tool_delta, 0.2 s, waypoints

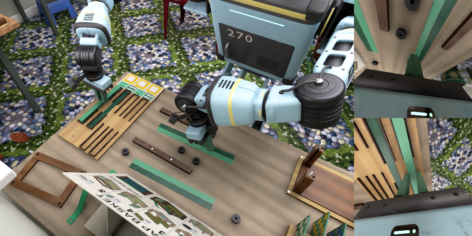R -299 730 695, 0 100 0, -84 0 54, 18. L 107 697 445, 34 92 -19, 48 0 88, 0. Base. Camera 758, 0 78 63, 100 0 0

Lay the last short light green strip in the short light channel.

R500500507500500500496 L532532502500500500501 B500500500
